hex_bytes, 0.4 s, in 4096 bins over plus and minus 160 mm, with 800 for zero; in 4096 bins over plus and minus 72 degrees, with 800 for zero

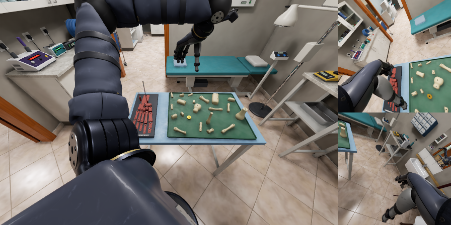R 531 238 -203, 0 100 0, 77 0 63, 96, tips 15 -12 123, 21 106 124, 4 106 125, -13 107 122, -28 104 102. L 89 226 507, 0 100 0, 48 0 -88, 91, tips 15 12 123, 19 -106 124, 4 -83 122, -13 -91 122, -28 -97 106. Base. Head 51 48. Camera 592, 0 74 67, 100 0 0

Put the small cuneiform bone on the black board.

80080080080080080000080080080080080080080080080080080080080080080080080080080080080040D8008008007EC8008008158DD68A81E94F5DD8399EC5BD800800800800800
